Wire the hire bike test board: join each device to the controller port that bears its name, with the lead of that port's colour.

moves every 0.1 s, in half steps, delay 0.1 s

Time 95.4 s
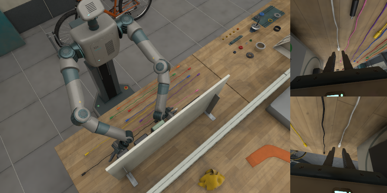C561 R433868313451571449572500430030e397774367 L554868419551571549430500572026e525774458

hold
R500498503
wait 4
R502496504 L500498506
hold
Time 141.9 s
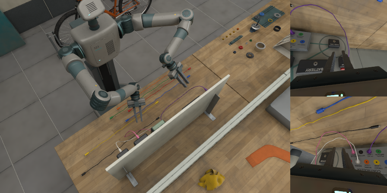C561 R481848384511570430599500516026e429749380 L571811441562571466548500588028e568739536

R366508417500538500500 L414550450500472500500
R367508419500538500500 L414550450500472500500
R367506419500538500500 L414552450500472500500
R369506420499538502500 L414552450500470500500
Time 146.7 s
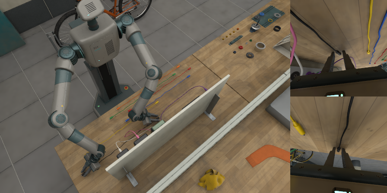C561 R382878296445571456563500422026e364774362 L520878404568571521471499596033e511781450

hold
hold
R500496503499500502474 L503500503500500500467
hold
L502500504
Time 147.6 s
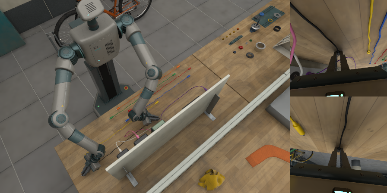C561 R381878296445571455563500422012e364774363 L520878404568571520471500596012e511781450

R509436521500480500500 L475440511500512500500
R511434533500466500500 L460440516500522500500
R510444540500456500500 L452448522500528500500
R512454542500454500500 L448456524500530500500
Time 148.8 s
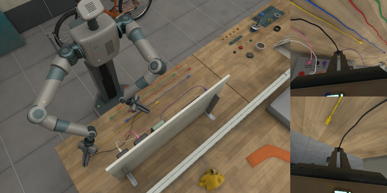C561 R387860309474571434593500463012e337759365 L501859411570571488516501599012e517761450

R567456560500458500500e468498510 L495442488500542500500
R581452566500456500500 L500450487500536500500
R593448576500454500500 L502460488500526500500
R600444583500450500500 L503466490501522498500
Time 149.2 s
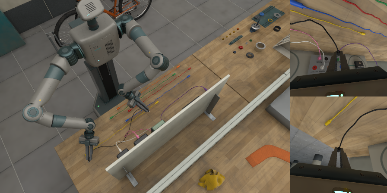C561 R396854318490571430599501487012e332758366 L499850410565571471540501592012e520751451

R605440586500450500500 L504472493500518500500
R608440589500448500500e519478493 L504472493500518500500
R608440589498448499500e526474491 L504474493500516500500
R608442589500448500500e530470489 L504474493500518500500
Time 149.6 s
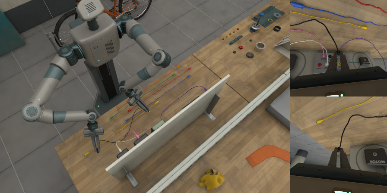C561 R414844332511571430599501517012e333756366 L499844407560571463552500585012e523745453

R605442589500450500500e532472487 L505470491500518500500
R601446585500452500500e535474490 L506466490500522500500
R593456573500458500500e532490490 L508458481500530500500
R584472553500464500500e526504491 L515458470500540500500
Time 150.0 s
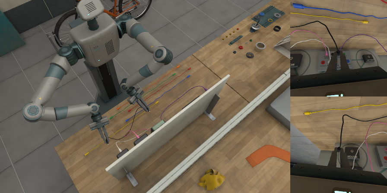C561 R431835345530571436590501543012e338751364 L500840405556571457560500580012e525740455

R583502520500472500500 L530480452500540500500
R584532490501478498500 L543512437499536502500
R579556462501486498500 L553552425499524502500e542552528
R569568443 L559582421e537592518
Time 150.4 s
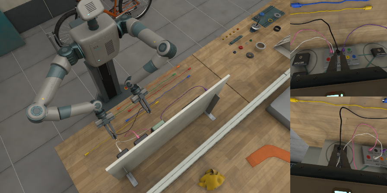C561 R442833351540571442582501557012e344752363 L503836400548571448574500568012e531734461

R561576434500496500500 L562600421
R558580429 L562604424
R556574427 L561594428498502499500
R555564429 L555578432
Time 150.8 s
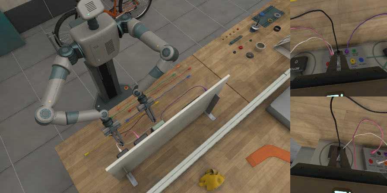C561 R455846340543571444579501561012e353757361 L513850385543571445579500562012e535747463

R547542438 L548550441e496564499
R536524452 L538530456e500556503
R523510470 L525514471e503542505
R514502483498500499500 L516504485
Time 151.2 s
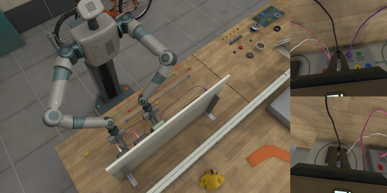C561 R463855330543571444579501561012e361762361 L521861375543571444579500561012e535758462

hold
hold
hold
hold
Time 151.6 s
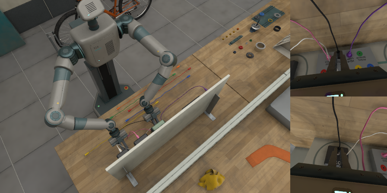C561 R465855327543571444579501561012e363763361 L523861373543571444579500561012e535760463

hold
R503494500 L505496497
R507492495e511494499 L509494489498498499500
R508490491e514492499 L510494485
R509494489e517492499 L512494486
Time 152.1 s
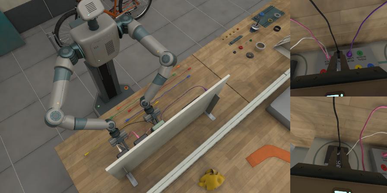C561 R465855327543571444579500561012e363763361 L524861372543571444579500561012e535760463

R510496488 L513496488
R513496488498500499500 L513496488
R514494486 L514496486498500499500
R513494482497500497500 L516494485
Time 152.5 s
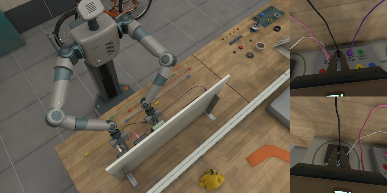C561 R467855324543571444579500561012e365762361 L525861369543571444579500562012e534760462

R515494479 L518494481497500497500
R516494475495500496500 L522494477495500496500
R520492470 L528494474494500495500
R523492467 L528494474
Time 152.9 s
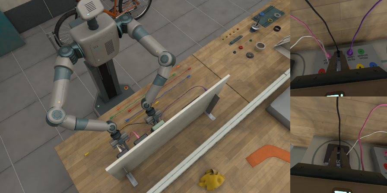C561 R467855324544571445579500562012e366762361 L526861368543571444579500561012e533761462

R522492468493502496500 L526494475494500495500
hold
hold
hold
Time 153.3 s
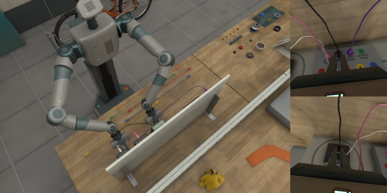C561 R468855323543571445579500562012e368762361 L526861368543571444579500561012e533761462

R509494487495500496500 L516494487495500496500
R503494497497500497500 L507496498497500497500
R499496504498500499500 L500496506498498499500
R497496510500500500500 L497498510500498500500
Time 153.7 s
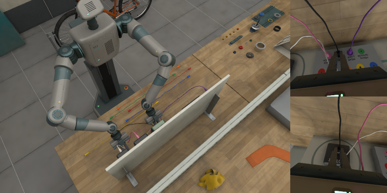C561 R468855323544571445579500562012e367762361 L526861368543571444579500561012e533761462

R497496510 L497498510
hold
hold
hold
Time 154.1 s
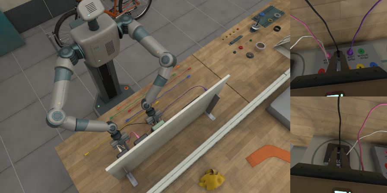C561 R468855323544571445579500562012e366762360 L526861368544571444579500562012e534760462

L499496504500500500500 B500500500
hold
hold
R498496509
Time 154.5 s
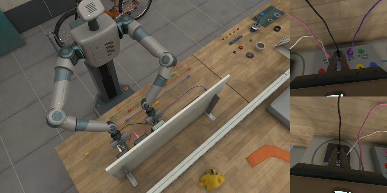C561 R468855323544571444579500562012e366762360 L526861368544571444579500562012e534760462

R498496509500500500514 L499496504500500500514
hold
hold
hold
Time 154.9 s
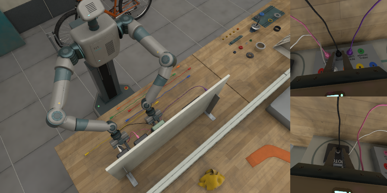C561 R468855324544571444579500562026e366762360 L526861368544571444579500562026e534760462

R499498502 L499498504
R492488512 L490486515
R482474524 L477468533
R468456544500502500500 L458452559500496500500
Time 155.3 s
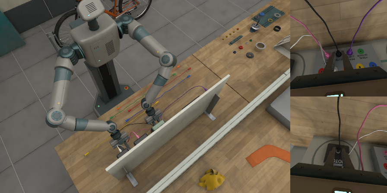C561 R467854324544571445579500562026e365762360 L526860369543571445579500562026e534760462

R454446561500506500500 L441444581500492500500
R441446573500510500500 L427446598500488500500
R436452582500514500500 L422456607500486500500
R433460585500518500500e469490503 L420464613500482500500
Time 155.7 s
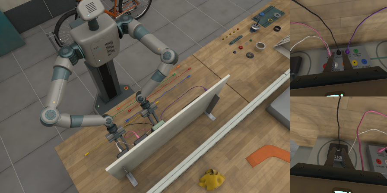C561 R460847333542571443581500559026e358759360 L516852381545571446576500565026e537755464

R435466589500522500500e486494501 L423468616501480498500e482494484
R444474594500528500500 L438472623501476498500e485498484
R454480600499532502500 L461478632501472498500
R473490600500536503500 L498486638500466500500
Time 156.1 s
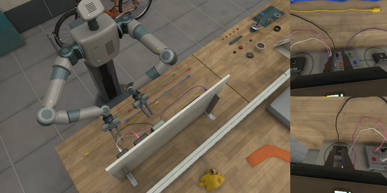C561 R450842347535571439587499549026e354758361 L505847399551571451569500573026e535753462

R492498599500538503500 L535496638500462500500
R509504592499540502500 L566502632500460500500
R519510589500542500500 L583506628501460498500
R524512586500542500500e646536516 L590508626501458498500
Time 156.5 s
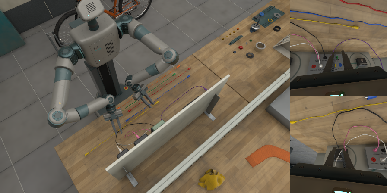C561 R448842362521571433595500530026e368763360 L510846420559571462553501585026e539756466

R525512584500540500500e655514524 L590508626501460498500
R525512584499540502500e660498531 L590508623501460498500
R527512583499540502500e659490541 L590508623500460500500
R528512584499540502500e656484548 L590508623500460500500
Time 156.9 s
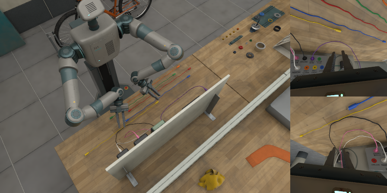C561 R452844375506571430600500508026e391767363 L524848439566571476534500594026e548758477

R527512583499540502500e648478555 L590508623500460500500
R525512584500540500500e638474560 L588508622501460498500
R525512584500540500500e629474565 L587506623501460498500
R525512584500540500500e622478572 L585506622501460498500
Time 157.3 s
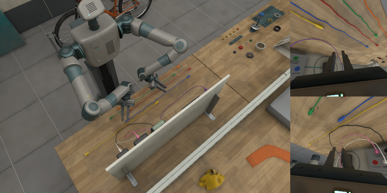C561 R457846388490571430599500486026e415764372 L539849458570571491513500599026e557759492

R525512584500540500500e614472573 L585506622501460498500
R525512584500540500500e606474577 L584506621500460500500
R524514586500540500500e600468580 L584508621500460500500
R525512584500540500500e595470586 L584506621500460500500
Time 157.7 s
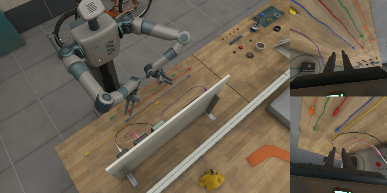C561 R461849401475571434594500465026e434760383 L553851478570571507491500600026e565759510

R524514586501540498500e582478580 L584506621501460498500
R527514586501540498500e567502573 L582506620501460498500
R524514586501540498500 L581506621501460498500
R524516586501540498500 L581506618500460500500
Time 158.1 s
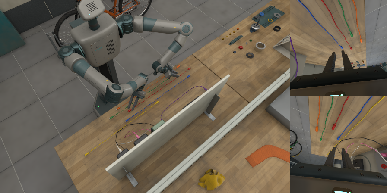C561 R466851415461570441583500445026e448757396 L566853497567571522469499595026e569757531

R523518585500538500500 L581508618500462500500e495508635
R518534578500538500500 L580518615500464500500
R508548567500536500500 L580532610501468498500e485530613
R493562542500528500500 L571548592500476497500e485534579
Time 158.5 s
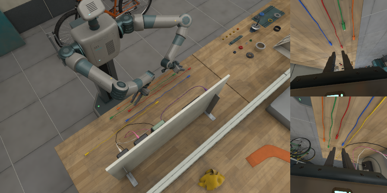C561 R470855428449570451570500428026e455763405 L580855515560571536450499587026e569758552

R480566514 L558562568
R475558495 L542558543
R478544489501502498500 L528548526
R484528491 L514530514500500500500
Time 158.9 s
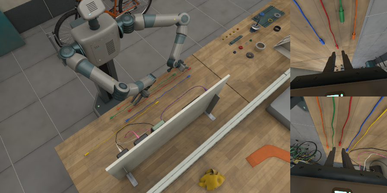C561 R468865430444570456562500422026e455772408 L589864526558571541443500582026e567762562

R490516494 L508518509
Le497512503
hold
hold
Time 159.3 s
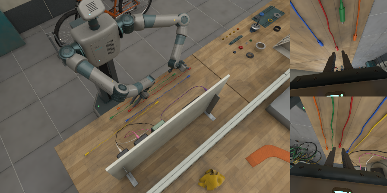C561 R466868429444571456562500422026e454775407 L591868527558571541443499582026e567764562

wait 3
L497498500
R497500500 L496498499
R496500499 L494498498
hold
hold
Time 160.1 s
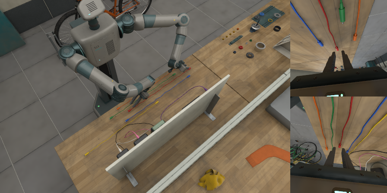C561 R466868429444571456562500422026e454775407 L591868527558571541443499582026e566765563

hold
hold
R489512491 L507512504500498500500
R480526480 L520526507500496500500
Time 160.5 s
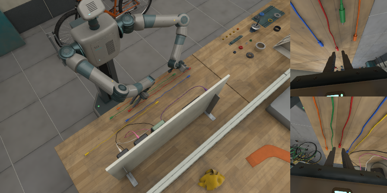C561 R466868429444571456562500422026e454775407 L591868527558571541443499582026e566765563

R474538472500502500500 L531538510498494499500
R471542470 L533542510498494499500
R472538474498502499500 L528538513
R477532481 L521530512
